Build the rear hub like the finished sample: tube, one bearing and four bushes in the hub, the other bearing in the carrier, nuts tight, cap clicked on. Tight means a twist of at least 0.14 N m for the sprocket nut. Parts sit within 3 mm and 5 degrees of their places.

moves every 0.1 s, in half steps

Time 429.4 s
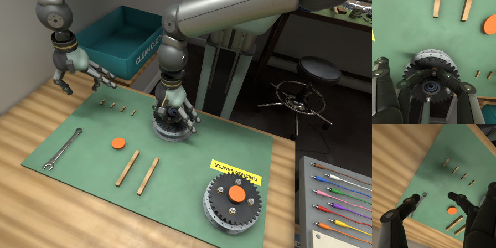C550 R425620384500600500594500533058t500461645i523603629m500537646r477601631e411523450 L498631367500600500409500542008t500514644i523409638m500489645r477407637e560521351

L502498499500620500500i500506504m500512495r500507505e484462521
L502498499500618500500i500505503r500504503
L503500501500612500500i500506503r500503502e490486512
L503500501500604500500t500495498i500503502m500508497r500501501
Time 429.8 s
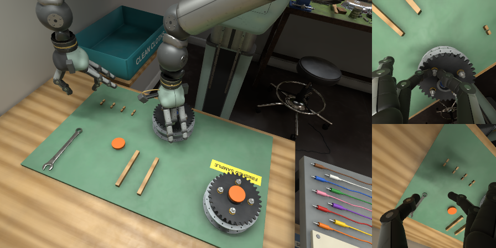C550 R425620384500600500594500533058t500461645i523603629m500537646r477601631e411523450 L498631367500600500474500596007t500514644i523416643m500490645r477412641e557514355

L503498501500568500500t500498499i500499499m500502499r500499500
L503496501500522500500t500501500i500496498m500499500
L503496501500460500500m500498500
L503494501500410500500t500501500
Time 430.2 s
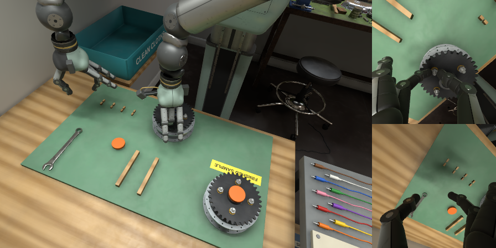C550 R425620384500600500594500533058t500461645i523603629m500537646r477601631e411523450 L498630367500600500472500596009t500515644i523413641m500489645r477412640e557513355

L505496502500386500500t500502500m500498500
L504498503498380501500i500497498m500497501r500497498
L504500503498380501500t500503500i500491494m500496501r500492494
L502500504500380500500t500502501i500490493m500496502r500490492
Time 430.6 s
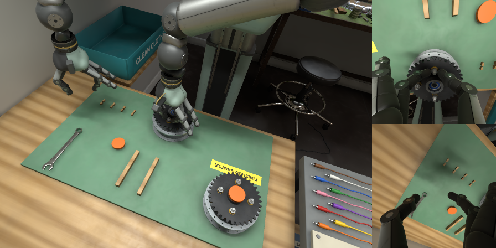C550 R425620384500600500594500533058t500461645i523603629m500537646r477601631e411523450 L498630367500600500408500540014t500517644i523407637m500485645r477407637e560521351

L504500503500382500500t500502501i500492493m500497501r500491493
L504500503498382501500t500500501i500492493m500499501r500492494
L502502504498386501500t500498499i500495495m500503499r500496497
L502504504500400500500t500495498i500497497m500508497r500502501e504528494
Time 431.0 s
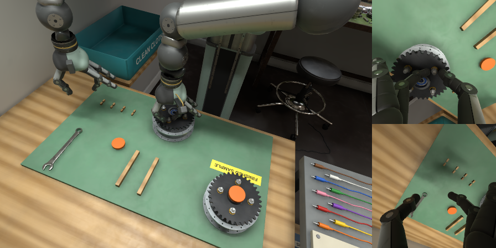C550 R425620384500600500594500533058t500461645i523603629m500537646r477601631e411523450 L498630368500600500410500457015t500518644i523402633m500485646r477398630e562529348

L503504501500432500500t500498500i500495496m500502500r500499499
L501502502500476500500r500499499e496496502
L502500504500538500500t500497499i500497497m500504499r500501501
L502500504500590500500t500494497i500502502m500510496r500506505
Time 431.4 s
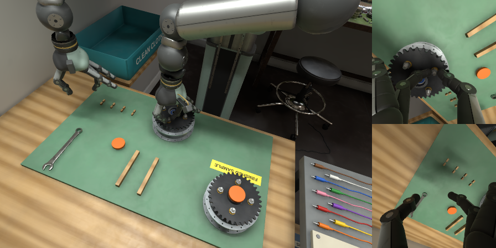C550 R425620384500600500594500533058t500461645i523603629m500537646r477601631e411523450 L498631368500600500410500457010t500516644i523401632m500488645r477399631e562529348

L503500501500616500500t500493497i500506505m500511496r500506505
L504500498500620500500t500493498i500506505m500511496r500506505
L502500499501618502500i500506505r500506505e486460518
L502498499501618502500i500505504r500507505
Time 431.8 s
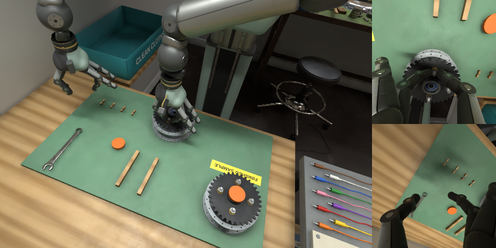C550 R425620384500600500594500533058t500461645i523603629m500537646r477601631e411523450 L498631368500600500409500542008t500514644i523408638m500489645r477407637e560521351

L502498499500618500500m500511496
L502500499500618500500t500493498i500502501
L502500499500612500500t500497499i500499499m500504499r500502501e490486512
L503500501500602500500t500498499m500503499r500501500e497506499
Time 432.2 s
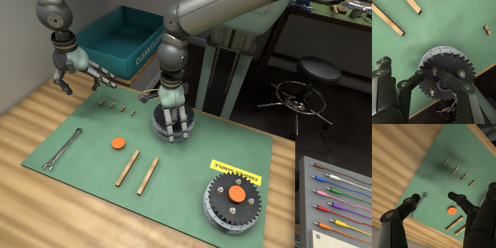C550 R425620384500600500594500533058t500461645i523603629m500537646r477601631e411523450 L498631367500600500473500596007t500514644i523410639m500490645r477412640e557514354

L503500501500568500500t500499500i500499500m500501500r500499500
L503498501500522500500t500501500m500499500
L503496501500462500500i500501501
L504494503500410500500t500501500m500499500
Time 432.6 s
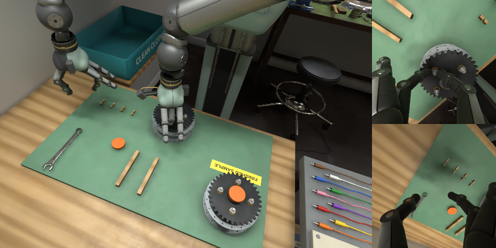C550 R425620384500600500594500533058t500461645i523603629m500537646r477601631e411523450 L498630367500600500472500596009t500515644i523410639m500489645r477410640e558515354

L504496503500386500500t500501500m500499500
L503498501498390501500t500502500i500499500m500497500r500499500
L503498501498432501500t500502500i500494496m500496501r500493495
L503498501500474500500t500503500i500495496m500495501r500491493
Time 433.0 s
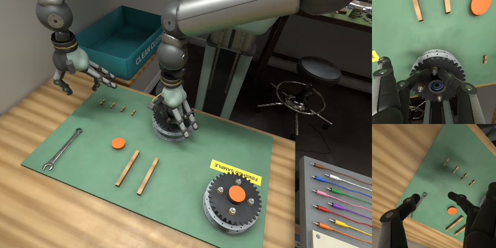C550 R425620384500600500594500533058t500461645i523603629m500537646r477601631e411523450 L498630367500600500420500560014t500517644i523409638m500486645r477407637e560522350

Li500490492
Lt500502501i500491492r500493494
L504500503500494500500t500500501i500490492m500500501r500493494
L504504503499460503500t500497499i500494495m500505498r500495495
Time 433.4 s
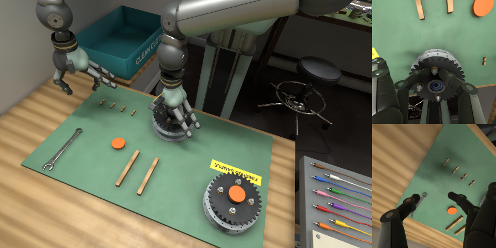C550 R425620384500600500594500533058t500461645i523603629m500537646r477601631e411523450 L498630367500600500417500555018t500519645i523402633m500484646r477400632e560522350

L504506503499428503500t500499500i500495495m500500501r500496496
L504504503500446500500t500496500m500502501
L501500502500480500500m500502501
Lt500496500m500504500
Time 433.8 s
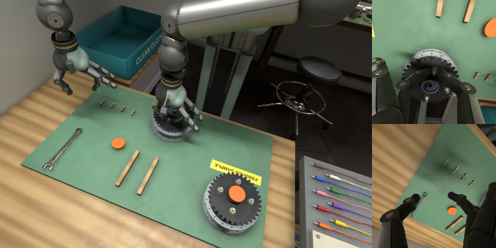C550 R425620384500600500594500533058t500461645i523603629m500537646r477601631e411523450 L498631368500600500404500526012t500516645i523402633m500486647r477398629e562526349

L503502501t500496500m500505500
Lt500496500m500501500
Lt500492497i500497497m500513495r500502502
Lt500484492i500499500m500526486r500504504
Lt500477487i500503502m500535477r500506505
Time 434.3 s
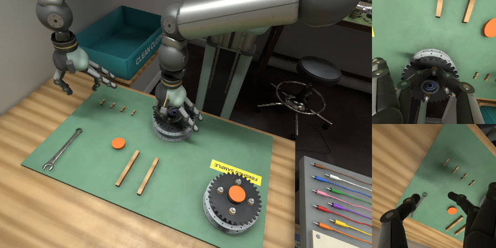C550 R425620384500600500594500533058t500461645i523603629m500537646r477601631e411523450 L498631368500600500404500526007t500513644i523402634m500489646r477399630e562526349

Li500505504m500534479r500506505
Lt500481490i500506505m500529483r500506505
Lt500480489i500507505m500530482r500506505
L503504501500506500500t500479489i500504503r500507505
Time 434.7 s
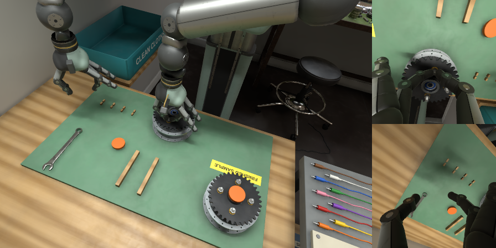C550 R425620384500600500594500533058t500461645i523603629m500537646r477601631e411523450 L498630368500600500404500526002t500511643i523409638m500492644r477406636e561526349

L503506501500530500500i500503502
L503508501500556500500
L503508501501570502500r500503502
L503510501501572502500i500501501r500504502
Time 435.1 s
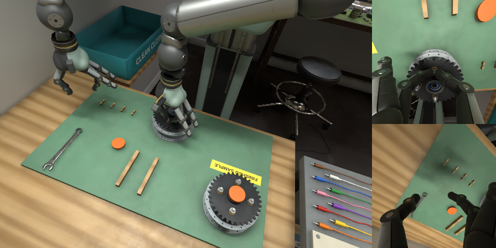C550 R425620384500600500594500533058t500461645i523603629m500537646r477601631e411523450 L498630367500600499417500556002t500511643i523412640m500492644r477411640e560523350

L503510501500574500500
L503510501500568500500
L503510501502542499500i500500499r500503502
Lt500484492i500499499m500524487
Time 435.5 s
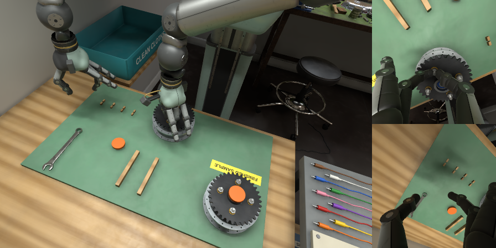C550 R425620384500600500594500533058t500461645i523603629m500537646r477601631e411523450 L498630367500600499449501586002t500511643i523413641m500492644r477415642e559519352

L503508501501504502500t500494498i500499499m500509497r500501500
L503506501t500501500m500500501r500499499
L503504501m500499500
L503500501t500501500r500498499
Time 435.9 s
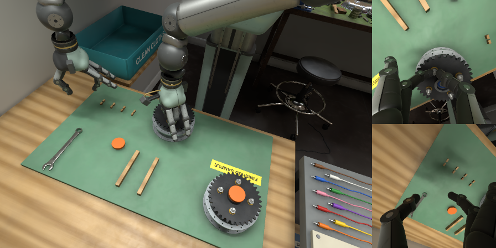C550 R425620384500600500594500533058t500461645i523603629m500537646r477601631e411523450 L498630367500600500450500586004t500513644i523417643m500492644r477416643e559519351

L503498501m500498500
L503496501t500503500m500496501
Lm500495501
Lt500503499
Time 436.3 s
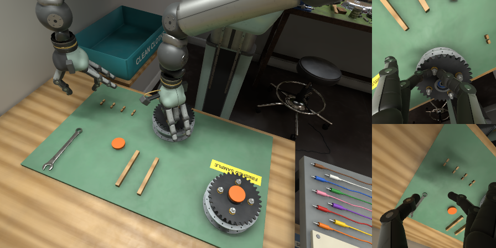C550 R425620384500600500594500533058t500461645i523603629m500537646r477601631e411523450 L498630367500600500450500587009t500515644i523417644m500488645r477415642e560519351

Lt500503500i500494496m500497500r500494496
Lt500503501i500489493m500497501r500488492
L503498501500496500500i500483488m500497501r500487491
L504500503500466500500r500489492
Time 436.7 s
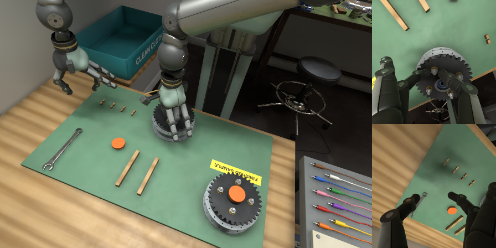C550 R425620384500600500594500533058t500461645i523603629m500537646r477601631e411523450 L498630367500600500449500586016t500518644i523409638m500485645r477405635e560519351

L504502503500434500500t500501501i500493495m500498501r500493494
L503502501500420500500i500496496
L503500501500418500500t500499501i500496496m500500501r500498498e502522495
L504502503500420500500t500498499i500496497m500503499r500498498
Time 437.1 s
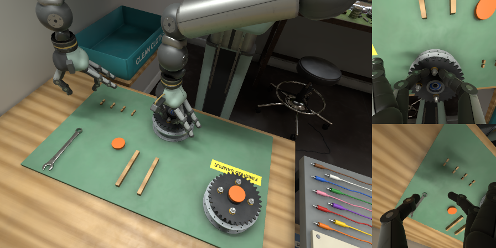C550 R425620384500600500594500533058t500461645i523603629m500537646r477601631e411523450 L498630367500600500412500547018t500519645i523400632m500483646r477401632e561524349

L502502504500424500500t500492497i500501501m500511496r500499499
L502502504500452500500t500497500i500499499m500502500r500497497
L503500501498482501500t500497501m500502502
Lt500497499i500499499m500507498r500497497
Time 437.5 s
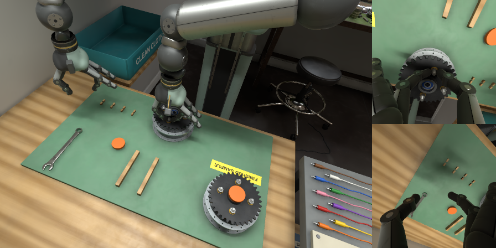C550 R425620384500600500594500533058t500461645i523603629m500537646r477601631e411523450 L498631368500600500401500512011t500515644i523399630m500487646r477402633e562527348

Lt500488495i500505504m500522489r500499499
Lt500479489i500506505m500532479r500503502
Li500506505r500505504
Lt500482491i500506505m500526486r500504503
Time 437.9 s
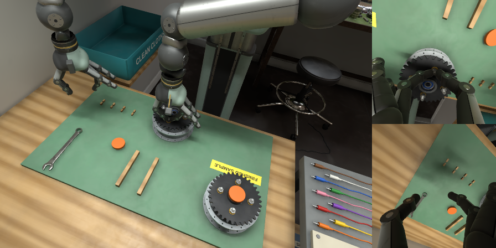C550 R425620384500600500594500533058t500461645i523603629m500537646r477601631e411523450 L498630368500600500401500512002t500511643i523403634m500492643r477407637e562527348

Li500507505m500527485r500502502
Lt500481490i500507504m500528484r500502501
L503504501500506500500t500480490i500507504m500529483
L503506501501528502500i500507504r500502501
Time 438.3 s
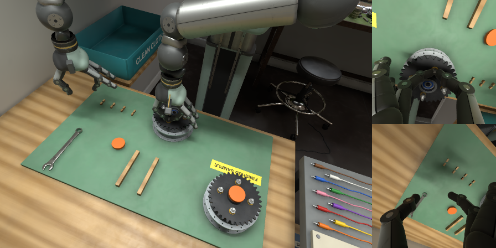C550 R425620384500600500594500533058t500461645i523603629m500537646r477601631e411523450 L498630368500600499401500513002t500511643i523412640m500492644r477411639e561527349

L503506501501550502500i500507504r500505503
L503508501500562500500i500507504r500505503
L503508501500566500500i500506503r500505503
L503508501501566502500
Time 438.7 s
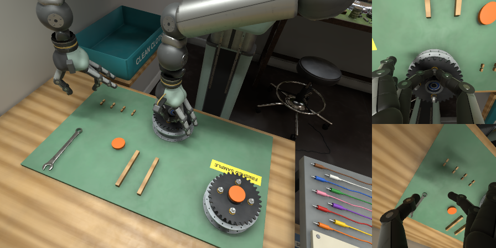C550 R425620384500600500594500533058t500461645i523603629m500537646r477601631e411523450 L498630368500600499414501552002t500511643i523420644m500492644r477415642e560523350

L503508501501566502500
L503508501501564502500
L503508501500560500500
L503508501500540500500
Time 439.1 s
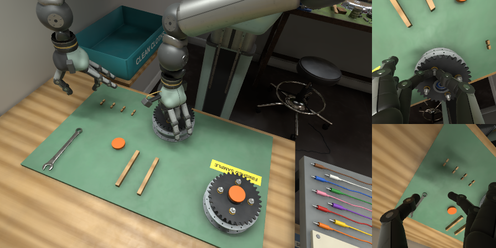C550 R425620384500600500594500533058t500461645i523603629m500537646r477601631e411523450 L498630367500600499446501584002t500511643i523421645m500492644r477417643e559520351

Lt500485492m500522488
Lt500495498m500508497
L503506501t500501500m500500501
L503502501m500499500
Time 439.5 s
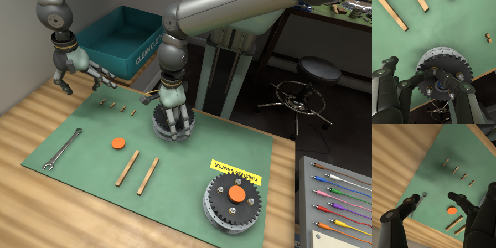C550 R425620384500600500594500533058t500461645i523603629m500537646r477601631e411523450 L498630367500600499452501588003t500512643i523421645m500492644r477417643e559519352

L503500501t500501500
L503498501m500498500
L503494501t500503500m500496501
hold
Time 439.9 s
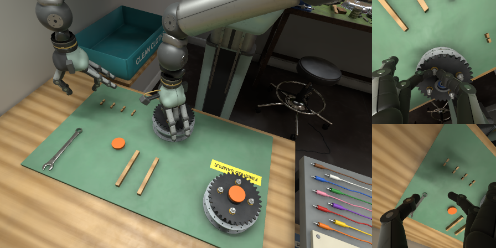C550 R425620384500600500594500533058t500461645i523603629m500537646r477601631e411523450 L498630367500600499452500588007t500514643i523421645m500490644r477417643e559519352

hold
Lt500502501i500491495m500497501r500493496
Lt500503501i500485491m500496501r500489493
L501498502500494500500i500484490m500496501r500490493
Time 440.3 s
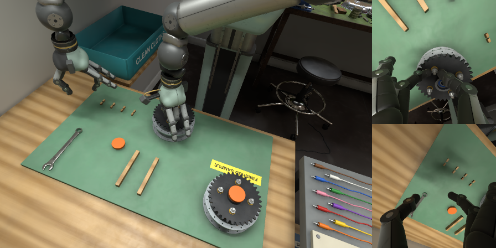C550 R425620384500600500594500533058t500461645i523603629m500537646r477601631e411523450 L498630367500600500452500588013t500517644i523414641m500487645r477411640e559518352

L504500503500468500500t500502501i500485490m500497502r500492494
L504504503500438500500i500490492r500491493
L504504503501422502500i500494495m500498501r500492493
L504500503501422502500t500499500i500497497m500501500r500494495
